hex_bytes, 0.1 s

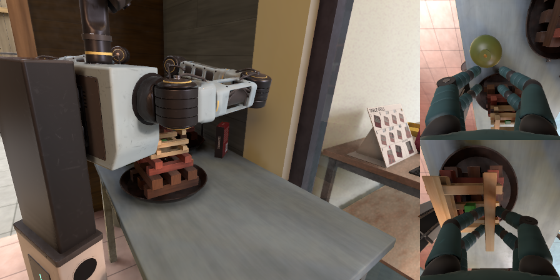R -120 241 858, 0 100 0, 83 0 55, 11, tips 19 -14 130, 19 14 130, -19 13 130, -19 -14 130. L -368 214 1011, 0 100 0, 85 0 53, 28, tips 18 22 131, 19 -22 131, -19 -23 131, -19 22 131. Base. Camera 1321, 2 32 95, 100 -5 0

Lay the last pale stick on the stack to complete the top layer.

7F97F88387FB8197E4FFA800800800800800800800800800800800800800800800800800800BF3800800800800800800800800800800800800800800800
